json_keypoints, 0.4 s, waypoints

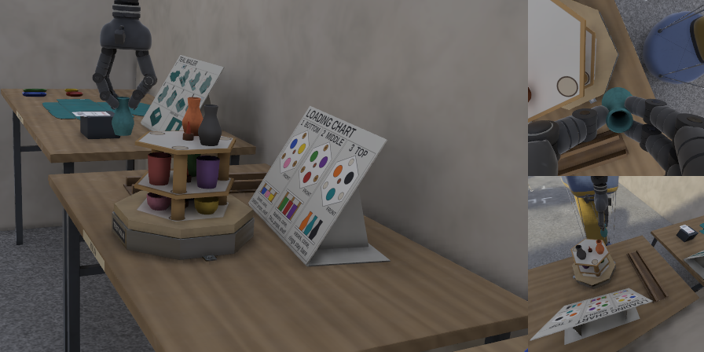R 524 -95 284, 0 1 -100, -88 47 1, 16, tips 0 -19 176, 15 19 178, -15 19 178. Base. Camera 151 -1544 507, 44 86 -25, 90 -44 7
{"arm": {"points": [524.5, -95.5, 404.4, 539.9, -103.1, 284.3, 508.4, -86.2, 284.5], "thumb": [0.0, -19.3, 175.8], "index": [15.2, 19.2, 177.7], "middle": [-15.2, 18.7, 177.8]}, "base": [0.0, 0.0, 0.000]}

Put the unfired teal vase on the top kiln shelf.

{"arm": {"points": [559.0, -190.8, 462.6, 567.6, -196.0, 342.5, 548.9, -185.9, 342.6], "thumb": [0.0, -9.7, 172.2], "index": [15.2, 11.9, 175.3], "middle": [-15.2, 11.4, 175.4]}}
